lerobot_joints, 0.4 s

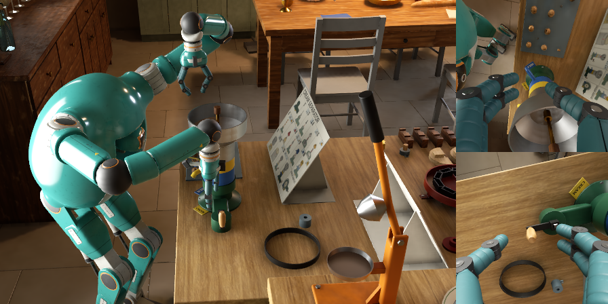R joints 109 54 -66 97 98 -94 -43, 507 -91 913, -4 6 -100, -37 93 7, 64, tips 0 -41 146, 12 40 147, -12 42 147. L joints 134 83 -54 127 -44 108 122, 298 197 1113, 0 0 -100, 80 60 0, 34, tips 0 26 145, 12 -25 147, -12 -25 147. Torso joints 388. Base. Camera 1177 -1265 1871, -39 76 -51, 89 45 -2
{"right_j1.pos": 109.3, "right_j2.pos": 53.9, "right_j3.pos": -66.2, "right_j4.pos": 97.4, "right_j5.pos": 97.6, "right_j6.pos": -94.1, "right_j7.pos": -43.0, "right_grip.pos": 51, "right_thumb_x.pos": 0.0, "right_thumb_y.pos": -40.6, "right_thumb_z.pos": 145.8, "right_index_x.pos": 11.5, "right_index_y.pos": 39.5, "right_index_z.pos": 146.8, "right_middle_x.pos": -11.5, "right_middle_y.pos": 41.8, "right_middle_z.pos": 146.7, "left_j1.pos": 134.1, "left_j2.pos": 83.4, "left_j3.pos": -53.8, "left_j4.pos": 127.1, "left_j5.pos": -43.7, "left_j6.pos": 108.4, "left_j7.pos": 122.5, "left_grip.pos": 27, "left_thumb_x.pos": 0.0, "left_thumb_y.pos": 26.0, "left_thumb_z.pos": 145.4, "left_index_x.pos": 11.5, "left_index_y.pos": -24.9, "left_index_z.pos": 146.6, "left_middle_x.pos": -11.5, "left_middle_y.pos": -24.9, "left_middle_z.pos": 146.6, "t1.pos": 388.3, "forward.pos": 0.0, "left.pos": 0.0, "turn_left.pos": 0.0}

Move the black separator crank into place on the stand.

{"right_j1.pos": 114.3, "right_j2.pos": 62.8, "right_j3.pos": -62.0, "right_j4.pos": 115.2, "right_j5.pos": 105.3, "right_j6.pos": -99.2, "right_j7.pos": -47.5, "right_grip.pos": 79, "right_thumb_x.pos": 0.0, "right_thumb_y.pos": -58.6, "right_thumb_z.pos": 145.7, "right_index_x.pos": 11.5, "right_index_y.pos": 57.6, "right_index_z.pos": 146.7, "right_middle_x.pos": -11.5, "right_middle_y.pos": 57.8, "right_middle_z.pos": 146.7, "left_j1.pos": 134.0, "left_j2.pos": 83.4, "left_j3.pos": -53.8, "left_j4.pos": 127.0, "left_j5.pos": -43.8, "left_j6.pos": 108.5, "left_j7.pos": 122.4, "left_grip.pos": 27, "left_thumb_x.pos": 0.0, "left_thumb_y.pos": 26.1, "left_thumb_z.pos": 145.4, "left_index_x.pos": 11.5, "left_index_y.pos": -24.5, "left_index_z.pos": 146.5, "left_middle_x.pos": -11.5, "left_middle_y.pos": -24.3, "left_middle_z.pos": 146.5, "t1.pos": 388.2, "forward.pos": 0.0, "left.pos": 0.0, "turn_left.pos": 0.0}
